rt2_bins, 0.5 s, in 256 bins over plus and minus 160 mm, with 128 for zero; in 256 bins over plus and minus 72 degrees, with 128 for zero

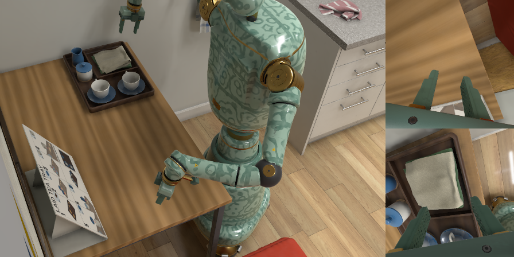R 257 -664 934, 24 -2 -97, -97 8 -24, 63. L 508 248 891, 21 -17 -96, 64 77 0, 35. Base. Camera 939 1129 2301, -36 -58 -73, -88 46 6

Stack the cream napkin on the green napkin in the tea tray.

0 78 160 148 129 143 85 23 128 128 128 128 128 128 173 128 128 128
